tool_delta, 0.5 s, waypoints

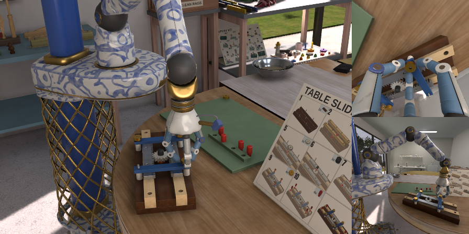R -1 583 976, 0 100 0, -79 0 -61, 31, tips 0 -22 146, 21 11 147, -22 9 147. Base. Camera 1426, -2 42 91, 100 4 0

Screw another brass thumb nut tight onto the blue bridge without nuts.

R501500499501501365501t500499500i500501500m502503499 B500500500
